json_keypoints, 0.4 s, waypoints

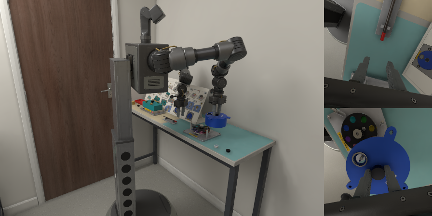R 488 -159 177, 0 -1 -100, 99 14 0, 29. L 351 107 90, 0 0 -100, 93 38 0, 39. Base. Camera -313 -1297 639, 33 89 -30, 94 -34 1
{"right": {"points": [487.7, -158.7, 297.2, 463.4, -162.7, 177.2, 512.4, -156.0, 177.3]}, "left": {"points": [351.3, 107.0, 210.5, 378.2, 117.7, 90.4, 323.9, 95.7, 90.6]}, "base": [0.0, 0.0, 0.000]}

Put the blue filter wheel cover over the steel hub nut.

{"right": {"points": [461.7, -121.8, 302.2, 446.0, -133.7, 182.2, 478.4, -111.1, 182.3]}, "left": {"points": [351.0, 107.1, 210.6, 377.9, 117.7, 90.6, 323.6, 95.7, 90.7]}}
